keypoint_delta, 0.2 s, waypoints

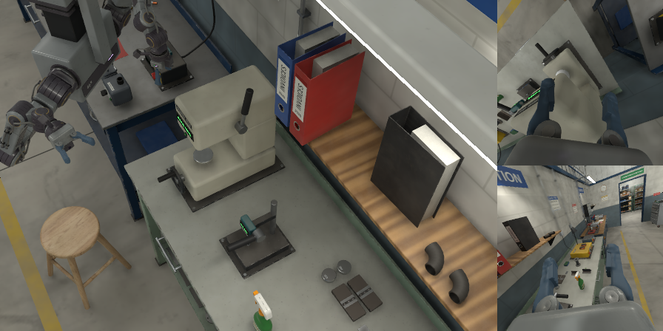R -485 1262 995, 73 -5 -68, -68 0 -73, 72. L -326 1506 1548, 0 100 0, 35 0 94, 72. Base. Camera 2021, 0 80 60, 100 0 0

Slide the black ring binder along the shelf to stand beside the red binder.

R500500499500499501500499501 L500500499 B507483518
